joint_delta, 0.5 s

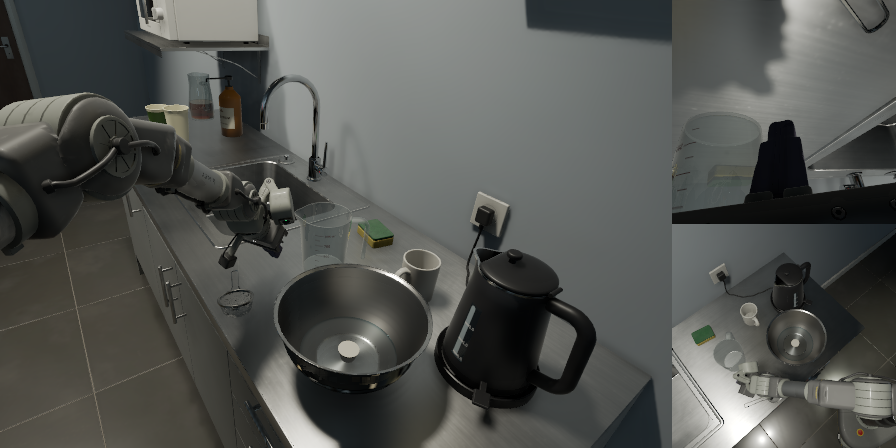R joints -4 76 -12 54 3 15 17, 801 -52 62, 57 -15 -81, 25 97 0, 0. Torso joints 297. Camera 82 -282 566, 86 11 -49, 17 -98 6

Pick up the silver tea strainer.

R442509398453615674804564
